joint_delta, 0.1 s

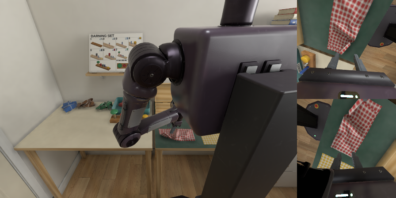R joints 54 39 -87 103 -71 -30 38, 367 -116 895, 1 7 -100, 95 31 3, 33. L joints 11 19 -67 104 38 -98 -61, 346 38 899, 16 16 -97, -99 -1 -17, 46. Torso joints 884. Base. Camera -291 289 1482, 86 -16 -48, -19 -98 -2

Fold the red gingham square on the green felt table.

R482507503518499480568500 L503504505494455503444500 B500500500
